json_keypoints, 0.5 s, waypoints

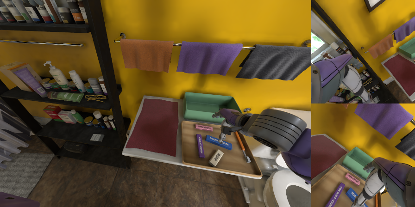R 459 -212 148, 9 -1 -100, 100 -1 9, 96, tips 15 -12 123, 21 106 124, 4 106 125, -13 107 122. L 390 322 538, 0 0 -100, -100 0 0, 96, tips 15 12 123, 21 -106 124, 4 -106 125, -13 -107 122. Base. Head 9 45. Camera 174 13 533, 70 11 -70, 16 -99 0
{"right": {"points": [447.9, -210.9, 267.4, 401.0, -210.6, 142.6, 516.5, -212.4, 153.2], "thumb": [15.0, -12.1, 123.0], "index": [21.1, 105.7, 124.2], "middle": [4.0, 106.4, 125.3], "ring": [-12.5, 106.8, 121.6]}, "left": {"points": [390.0, 321.6, 658.4, 332.0, 321.5, 538.4, 448.0, 321.6, 538.4], "thumb": [15.0, 12.0, 123.1], "index": [21.1, -105.6, 124.2], "middle": [4.0, -106.2, 125.3], "ring": [-12.6, -106.9, 121.5]}, "base": [0.0, 0.0, 0.000], "head": [0.161, 0.779]}

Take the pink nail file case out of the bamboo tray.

{"right": {"points": [456.3, -210.5, 261.8, 422.9, -210.6, 138.2, 511.7, -211.8, 146.4], "thumb": [15.2, 6.9, 124.2], "index": [21.0, 86.8, 125.5], "middle": [4.0, 88.0, 125.3], "ring": [-12.5, 88.1, 121.7]}, "left": {"points": [390.0, 321.6, 658.4, 332.1, 321.6, 538.4, 448.1, 321.5, 538.5]}, "base": [0.0, -0.1, 0.000], "head": [0.163, 0.779]}
